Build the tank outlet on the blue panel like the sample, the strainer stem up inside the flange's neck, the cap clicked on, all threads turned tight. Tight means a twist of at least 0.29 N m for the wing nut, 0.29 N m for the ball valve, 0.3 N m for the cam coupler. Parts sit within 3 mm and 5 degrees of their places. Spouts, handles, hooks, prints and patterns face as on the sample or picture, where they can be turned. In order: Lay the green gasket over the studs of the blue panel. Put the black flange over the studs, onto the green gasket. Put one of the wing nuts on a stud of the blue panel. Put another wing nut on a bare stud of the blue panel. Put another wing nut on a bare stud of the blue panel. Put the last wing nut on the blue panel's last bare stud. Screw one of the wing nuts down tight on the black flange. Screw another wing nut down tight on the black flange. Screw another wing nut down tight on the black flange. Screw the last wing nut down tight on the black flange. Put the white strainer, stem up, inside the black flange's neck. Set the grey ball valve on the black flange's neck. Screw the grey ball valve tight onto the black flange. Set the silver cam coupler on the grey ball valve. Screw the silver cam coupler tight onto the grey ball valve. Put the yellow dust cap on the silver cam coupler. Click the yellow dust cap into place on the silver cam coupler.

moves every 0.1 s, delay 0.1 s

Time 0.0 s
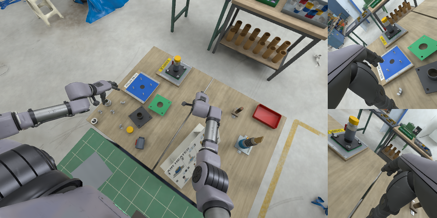C569 R548703342497600508543494590096t515488623i526605624m505606625r484606622l460602603e535626239 L421685345500600500444500417096t515512623i526395624m505394625r484394622l460398603e361598270

hold
R504497500499501500500
R511492499498502500500
R522482498496504500500
R532473496493506501500
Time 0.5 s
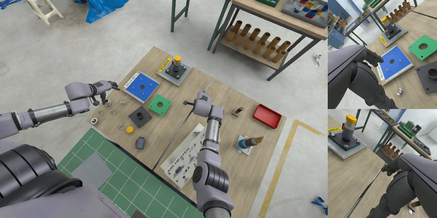C569 R551701341497600507544495590096t515488623i526605624m505606625r484606622l460602603e536626239 L421685345500600500444500417096t515512623i526395624m505394625r484394622l460398603e361598270

R539465494492508501500
R541462492491509499500
R538462488492510499500
R537461485492510498500
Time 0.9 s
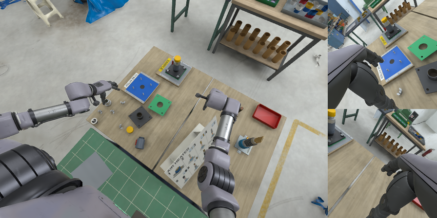C569 R566687338497600496554505584096t515488623i526605624m505606625r484606622l460602603e540625239 L421685345500600500444500417096t515512623i526395624m505394625r484394622l460398603e361598270

R533461479493511499500
R528459474495511500500
R523459471497511500500
R520459469497510500500
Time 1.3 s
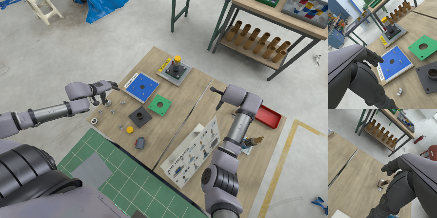C569 R579670328496599489567511574096t515488623i526605624m505606625r484606622l460602603e543626237 L421685345500600500444500417096t515512623i526395624m505394625r484394622l460398603e361598270

R519458471498510500500
R521458472499511499500
R519465477499510498500
R514476485499507499500
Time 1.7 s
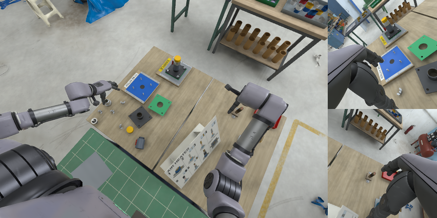C569 R587653317495599488577511563096t515488623i526605624m505606625r484606622l460602603e545629233 L422685345500600500444500417096t515512623i526395624m505394625r484394622l460398603e361598270

R509486491499504499500
R504494496
hold
hold
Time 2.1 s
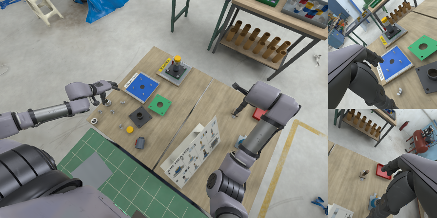C569 R590648313496599488580511559096t515488623i526605624m505606625r484606622l460602603e547629233 L421685345500600500444500417096t515512623i526395624m505394625r484394622l460398603e361598270

hold
B499502497
B495506491
B490512481
B484519471
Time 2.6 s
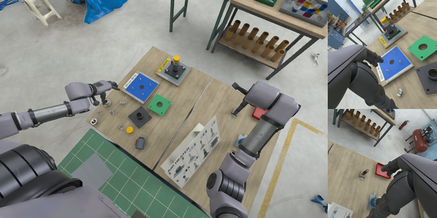C569 R590648312496599488581511558096t515488623i526605624m505606625r484606622l460602603e547629233 L422685345500600500443500418096t515512623i526395624m505394625r484394622l460398603e361598270

B479525460
B475531451
B471537443
B468542436
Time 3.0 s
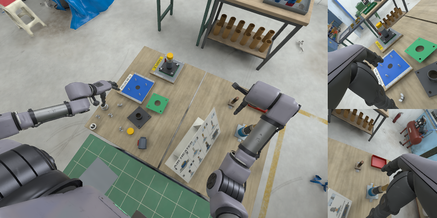C569 R591651310495599488581511557096t515488623i526605624m505606625r484606622l460602603e548631232 L422688345500600500442500418096t515512623i526395624m505394625r484394622l460398603e362601269

B465546430
B463549425
B461552421
B460554418
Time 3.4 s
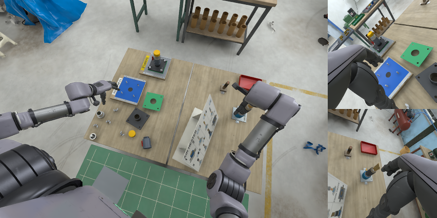C569 R593650314496599488580511560096t515488623i526605624m505606625r484606622l460602603e551631233 L424688344500600500445500417096t515512623i526395624m505394625r484394622l460398603e365601268

B458557414
B458557414
B459556415
B459555415
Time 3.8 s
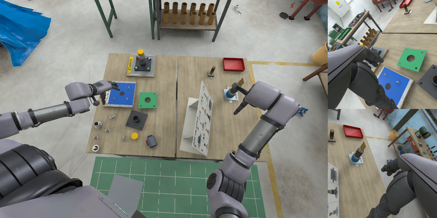C569 R592651308495599488582511556096t515488623i526605624m505606625r484606622l460602603e548631231 L424688346500600500441500419096t515512623i526395624m505394625r484394622l460398603e363601270

R500500501 B460553418
B463549425
B465547429
B468542436
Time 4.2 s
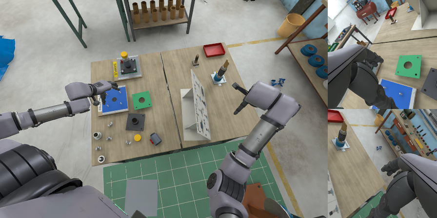C569 R592651310495599488582511557096t515488623i526605624m505606625r484606622l460602603e549631233 L424688346500600500442500419096t515512623i526395624m505394625r484394622l460398603e363601270

B471537443
B475532450
B479527458
B484520468
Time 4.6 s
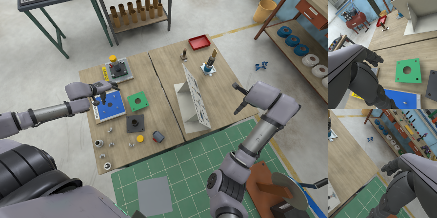C569 R594654311495599488581511558096t515488623i526605624m505606625r484606622l460602603e551634232 L425691344500600500443500418096t515512623i526395624m505394625r484394622l460398603e365604268

B488514478
B494507488
hold
hold
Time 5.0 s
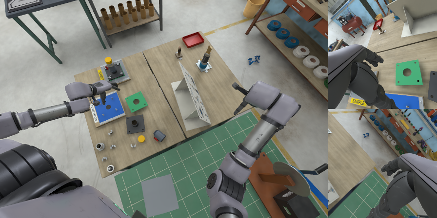C568 R591652312496599488581511558096t515488623i526605624m505606625r484606622l460602603e548632232 L423689346500600500443500418096t515512623i526395624m505394625r484394622l460398603e362602271

hold
hold
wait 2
R500504500e500504500 L500504500e500504500
R500511500e500511500 L500511500e500511500
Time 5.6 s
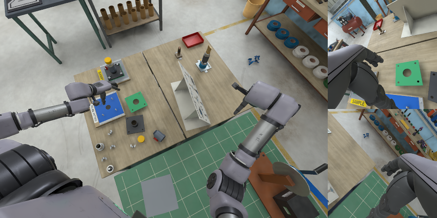C568 R591652313496599488581511558096t515488623i526605624m505606625r484606622l460602603e548632232 L422689345500600500443500418096t515512623i526395624m505394625r484394622l460398603e362602271

R500519499e500519500 L500518500e500518500
R500524500e500522499 L500524500e502527497
R500527500e499523499 L500527500e504533494
R500525500e500522499 L500525500e503529496
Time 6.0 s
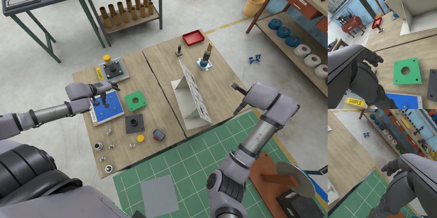C569 R589652315496599488580511559096t515488623i526605624m505606625r484606622l460602603e546630234 L420689345500600500444500417096t515512623i526395624m505394625r484394622l460398603e360601269

R500521500e500521500 L500522500e501523499
R500519501e500521500 L500520500e499520501
R500521500e500522500 L500522500e500522500
R500523500e500523500 L500522500e500523500
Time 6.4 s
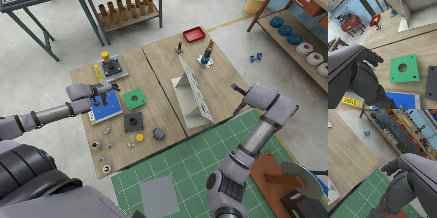C568 R590654315496599488580511559096t515488623i526605624m505606625r484606622l460602603e547632234 L420691345500600500445500417096t515512623i526395624m505394625r484394622l460398603e362605267

R500522500e500522500 L500521500e500521501
R500521500e500521500 L500521500e500521501
R500519500e500521500 L500520500e499519502
R500515500e501520502 L500516500e496510507
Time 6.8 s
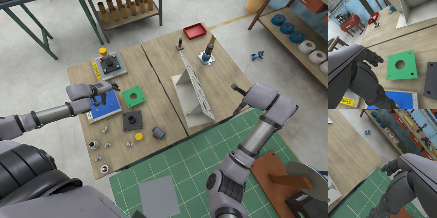C568 R591653315496599488579511560096t515488623i526605624m505606625r484606622l460602603e549631233 L421690344500600500445500416096t515512623i526395624m505394625r484394622l460398603e363604266

R500507500e501512502 Le496501507
L500501501
hold
hold
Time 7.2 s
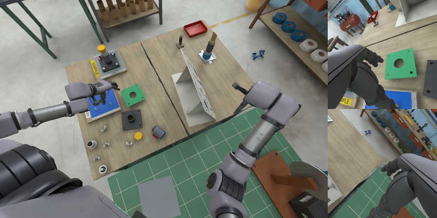C569 R588651312496599488580511559096t515488623i526605624m505606625r484606622l460602603e546631231 L419688342500600500444500417096t515512623i526395624m505394625r484394622l460398603e359601267

hold
hold
hold
Lr501516501l501505502
Lr504544492l506528506
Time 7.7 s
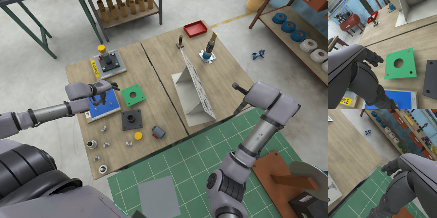C569 R588651312496599488580511559096t515488623i526605624m505606625r484606622l460602603e546632231 L419688342500600500445500417096t515512623i526395624m505394625r484394622l460398603e359601266

Lr505562465l512557490
Lr503548448l511558461
Lr501522457l506533454
Ll501507469
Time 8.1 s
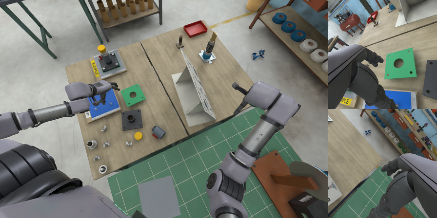C569 R588651312496599488580511559096t515488623i526605624m505606625r484606622l460602603e546632231 L419688342500600500445500417096t515512623i526395624m505394625r489460580l473462582e359601266

Lr500501493l499498488
Lt500499500i500501500m500501500r500499496l500500495
L501500499501502502500t500496501i500504501m500504500
L503501497503505505500t500496501i500505501m500505500
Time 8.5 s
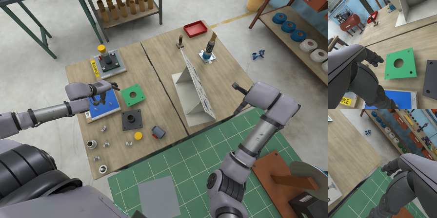C569 R588651312496599488580511559096t515488623i526605624m505606625r484606622l460602603e546632231 L419688342500600500444500417096t515511623i526396625m505394625r489460567l473462560e359601266

L505501495506508508500t500494501i499506501m500505500
L507501494508510510500t500495501m500505500
L507501494508512512500t500489502i500504501r500500499
L508502494508513513500t500499500i500499500m500501500r500501500
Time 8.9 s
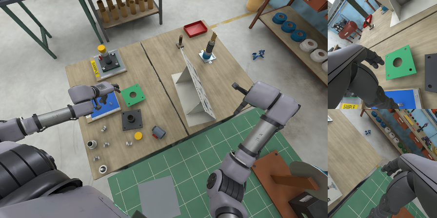C569 R588651312496599488580511559096t515488623i526605624m505606625r484606622l460602603e546632231 L420688341489599509435500424088t515505625i525402626m505401625r489460566l473463559e361606262

L508503495507514513500t500496501i500501500m500503500r500500499
L509503496506514512500t500485501i500507501m500509500r500500498l500499498
L509504498504514512500t500502499i500500499m500501500r500499500l500499500
L509505498503514512500r500500501l500500501
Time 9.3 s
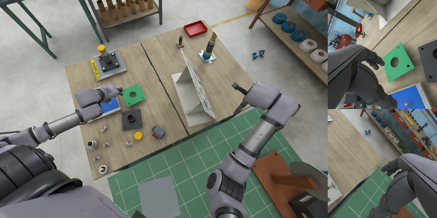C569 R588651312496599488580511559096t515488623i526605624m505606625r484606622l460602603e546632231 L423689339474594522422493438073t515494626i525406627m505407625r489460565l473462558e366617255

L510506499502515512500m500495500
L510506501501516511500
L511507502500516511500
L510507503499516511500
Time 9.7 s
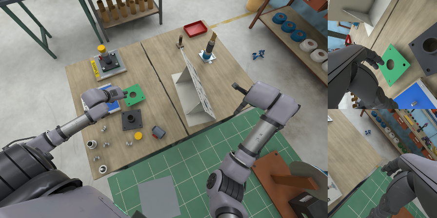C569 R588651312496599488580511559096t515488623i526605624m505606625r484606622l460602603e546632231 L427692339465588531412481456086t515503624i525402625m505403625r489460566l473462560e374627252

L511508503498516511500
L510507503498516510500
L511507503498516510500
L510508503498516510500
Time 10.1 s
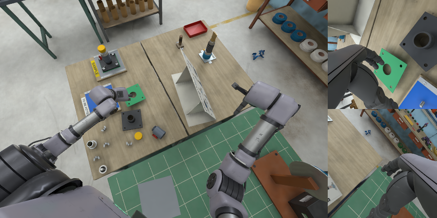C569 R588651312496599488580511559096t515488623i526605624m505606625r484606622l460602603e546632231 L431694341460584537409466477086t515504624i525402625m505403625r489460566l473462560e384636252

L510508504498516510500
L510508504498516510500
L510507504497516510500
L511507504497517510500
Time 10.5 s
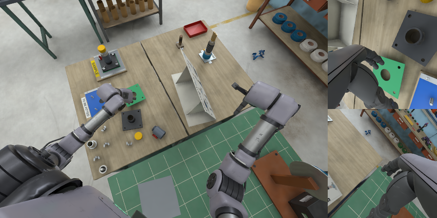C569 R588651312496599488580511559096t515488623i526605624m505606625r484606622l460602603e546632231 L435698343458579545412453500086t515504624i525402625m505403625r489460566l473462560e395642253

L510507504497516510500
L510508504497516510500
L510507504496516510500
L510507504496516510500
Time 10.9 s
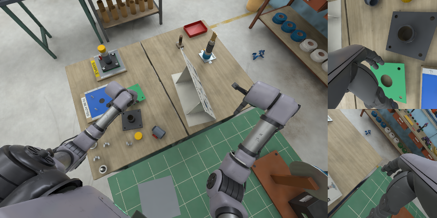C569 R588651312496599488580511559096t515488623i526605624m505606625r484606622l460602603e546632231 L440701344458575551422442522086t515504624i525402625m505403625r489460566l473462560e406646256

L510507504496516510500
L509507503496516509500
L509506504496516509500
L509506504496516509500
